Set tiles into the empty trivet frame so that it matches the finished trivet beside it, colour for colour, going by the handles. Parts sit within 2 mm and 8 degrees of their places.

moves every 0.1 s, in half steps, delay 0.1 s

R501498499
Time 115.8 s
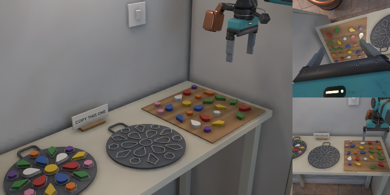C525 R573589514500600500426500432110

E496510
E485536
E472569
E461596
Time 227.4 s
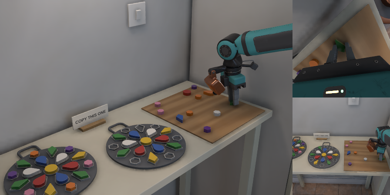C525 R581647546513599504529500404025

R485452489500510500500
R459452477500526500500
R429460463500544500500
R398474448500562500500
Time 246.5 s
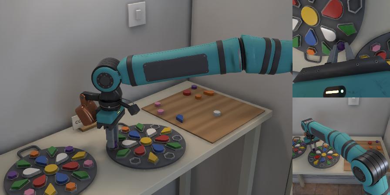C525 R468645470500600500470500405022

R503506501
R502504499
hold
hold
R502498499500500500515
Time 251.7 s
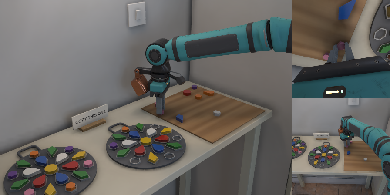C525 R507647528500600500469500405022

R502478499
R500462494501502502500
R498450482501506502500
R490450451500518500500
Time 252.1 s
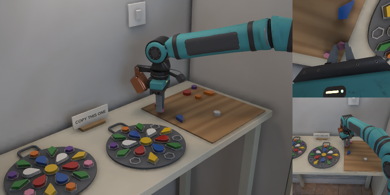C525 R507643528500600500469500405022

R482460420500530500500
R469474386500542500500
R464486366500550500500
R462492352500554500500
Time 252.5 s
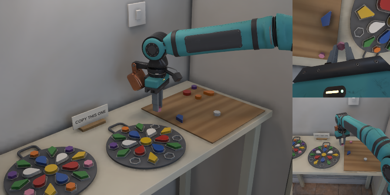C525 R503638515500600500453500412022

R460496347498556501500
R460496346498556501500
R459498345498556501500
R459502346499556501500
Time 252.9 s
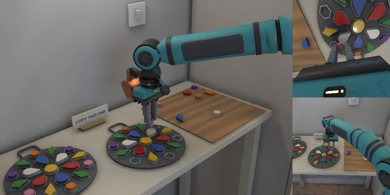C525 R496637490500600500428501430022

R459506345499556501500
R460510348499556502500
R462514356499556502500
R470516379499550502500
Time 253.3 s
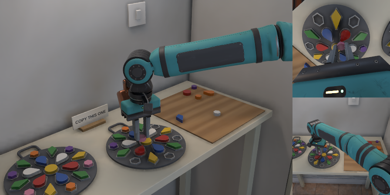C525 R489639466500600501410500456022

R477516409500540500500
R486512444498526499500
R494506471498514499500
hold
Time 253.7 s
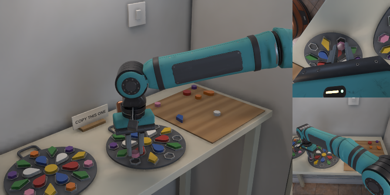C525 R485642451500600501403500476022

hold
hold
hold
R502502498
R502508498500502500500
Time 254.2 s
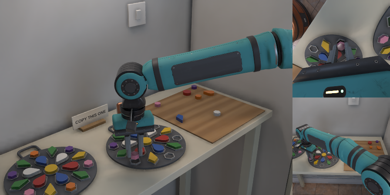C525 R485642450500600500402500478022

R502514498
R502516500
R502514500
R502512500
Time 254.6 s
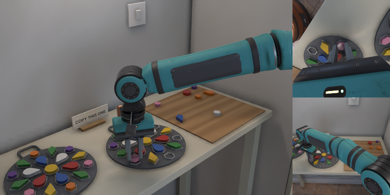C525 R485644450500600500402500479022

R502508500
R502508498
hold
hold
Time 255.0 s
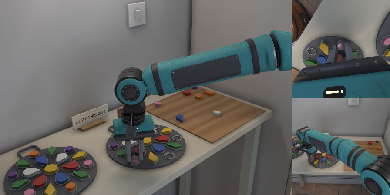C525 R485646451500600500402500479022

hold
R502500498500500502514
R502498500500500502507
hold
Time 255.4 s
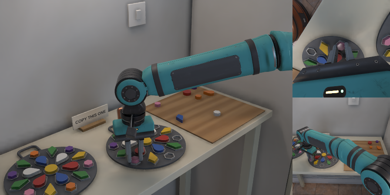C525 R485646451500600500402500479030

hold
hold
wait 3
R502488498
R502478500
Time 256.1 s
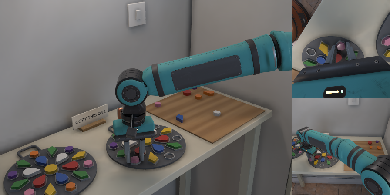C525 R485646451500600500402500479029

R505460505
R513448515500498500500
R526448541
R542458569500496500503
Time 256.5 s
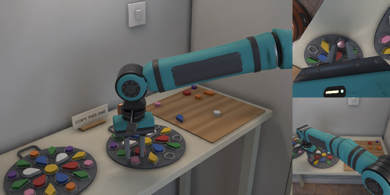C525 R486642451500600500402500479029

R558474597500494500500
R568486616500492500500
R574492627500492500500
R578496631500492500500
